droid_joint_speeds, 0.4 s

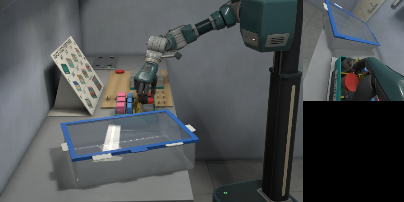R joints 64 16 -70 84 53 -63 15, 598 115 95, 3 -1 -100, 68 73 1, 53, tips 15 13 124, 24 80 125, 6 80 125, -10 41 65, -22 40 59. Torso joints 685. Base. Camera 1013 1654 644, -25 -91 -33, -96 27 -2

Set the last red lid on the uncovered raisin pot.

[0.05, 0.01, 0.03, 0.04, 0.04, -0.07, 0.01, 0.46, 0.000, 0.000, 0.000, 0.000, 0.000, 0.000, 0.000, 0.000, 0.000, 0.000, -0.003, 0.001, 0.000, 0.000, 0.002, 0.000, 0.000, 0.000, 0.000]
